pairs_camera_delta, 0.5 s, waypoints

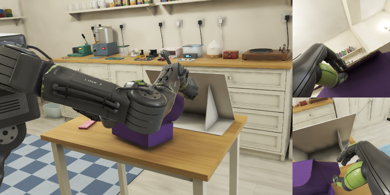R 135 -12 1105, -22 50 84, 92 -19 35, 31, tips 15 24 124, 23 70 125, 6 70 125, -10 40 66, -21 39 59. L 5 -35 1223, 71 -9 69, -5 98 17, 0, tips 14 -38 124, 23 -53 125, 4 -53 126, -10 -43 56, -22 -41 51. Base. Camera 1335, -8 -95 -29

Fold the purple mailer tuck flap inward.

R: position x=+0 y=+0 z=+0 grip=+1 thumb thumb_x=+0 thumb_y=-1 thumb_z=+0 index index_x=+0 index_y=+0 index_z=+0 middle middle_x=+0 middle_y=+0 middle_z=+0 ring ring_x=+0 ring_y=+0 ring_z=+0 little little_x=+0 little_y=+0 little_z=+0 | L: position x=-5 y=-10 z=-6 rotation rx=-5.9 ry=-1.5 rz=+5.6 grip=+9 thumb thumb_x=+0 thumb_y=+5 thumb_z=-1 index index_x=+0 index_y=-8 index_z=+0 middle middle_x=-3 middle_y=-8 middle_z=+0 ring ring_x=+0 ring_y=+0 ring_z=+1 little little_x=+1 little_y=+0 little_z=+0 | base forward=+0 left=+0 turn_left=+0.0
